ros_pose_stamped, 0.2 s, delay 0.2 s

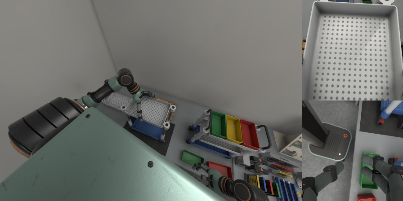R 231 -168 215, -1 42 -91, 94 32 14, 30, tips 0 -24 145, 12 23 146, -12 23 147. L 366 226 348, 8 -47 -88, -99 -16 0, 126, tips 0 88 137, 12 -86 139, -12 -88 138. Base. Head 33 55. Camera 112 40 878, 48 31 -82, 55 -84 0
right_pose: {position: {x: 0.2312, y: -0.1685, z: 0.2154}, orientation: {x: -0.558, y: -0.802, z: -0.173, w: 0.125}}
right_gripper: {position: 0.0296}
right_thumb: {thumb_x: 0.0000, thumb_y: -0.0238, thumb_z: 0.1451}
right_index: {index_x: 0.0115, index_y: 0.0230, index_z: 0.1464}
right_middle: {middle_x: -0.0115, middle_y: 0.0227, middle_z: 0.1468}
left_pose: {position: {x: 0.3660, y: 0.2257, z: 0.3476}, orientation: {x: 0.739, y: -0.627, z: 0.188, w: 0.160}}
left_gripper: {position: 0.1261}
left_thumb: {thumb_x: 0.0000, thumb_y: 0.0878, thumb_z: 0.1373}
left_index: {index_x: 0.0115, index_y: -0.0857, index_z: 0.1389}
left_middle: {middle_x: -0.0115, middle_y: -0.0877, middle_z: 0.1375}
base: {forward: 0.0000, left: 0.0000, turn_left: 0.000}
head: {pan: 0.577, tilt: 0.960}

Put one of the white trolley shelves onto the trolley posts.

right_pose: {position: {x: 0.2312, y: -0.1684, z: 0.2155}, orientation: {x: -0.558, y: -0.802, z: -0.173, w: 0.125}}
right_gripper: {position: 0.0297}
right_thumb: {thumb_x: 0.0000, thumb_y: -0.0239, thumb_z: 0.1451}
right_index: {index_x: 0.0115, index_y: 0.0237, index_z: 0.1462}
right_middle: {middle_x: -0.0115, middle_y: 0.0229, middle_z: 0.1460}
left_pose: {position: {x: 0.3657, y: 0.2258, z: 0.3432}, orientation: {x: 0.739, y: -0.627, z: 0.188, w: 0.160}}
left_thumb: {thumb_x: 0.0000, thumb_y: 0.0623, thumb_z: 0.1476}
left_index: {index_x: 0.0115, index_y: -0.0682, index_z: 0.1460}
left_middle: {middle_x: -0.0115, middle_y: -0.0631, middle_z: 0.1480}
base: {forward: 0.0000, left: -0.0001, turn_left: 0.000}
